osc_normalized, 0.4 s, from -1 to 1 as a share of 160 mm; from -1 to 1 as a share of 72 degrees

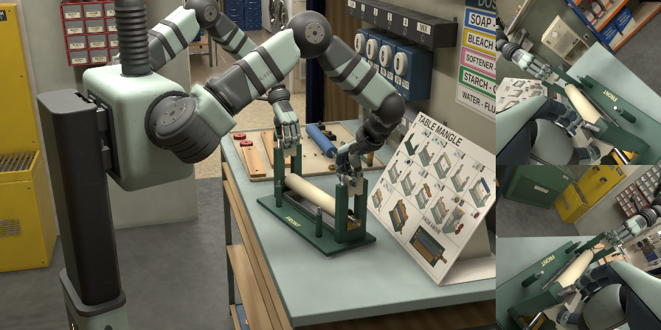R 483 -192 1038, 0 0 -100, -3 100 0, 24, tips 13 20 104, 18 57 105, 3 56 105, -10 56 102. L 496 106 1039, 0 0 -100, 9 100 0, 24, tips 13 -20 104, 18 -56 106, 3 -56 105, -11 -56 102. Base. Camera -352 -1198 1605, 45 81 -38, 87 -50 -3

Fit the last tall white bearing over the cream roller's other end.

[0.000, 0.000, -0.106, 0.000, 0.000, 0.000, 0.77, 0.000, 0.000, 0.000, 0.000, 0.000, 0.000, 0.000, 0.000, 0.000, 0.000, 0.000, 0.000, -0.001, 0.005, -0.115, 0.000, 0.000, 0.000, 0.77, 0.000, 0.000, 0.000, 0.000, 0.000, 0.000, 0.000, 0.000, 0.000, 0.000, 0.000, 0.000, 0.000, 0.000, 0.000]
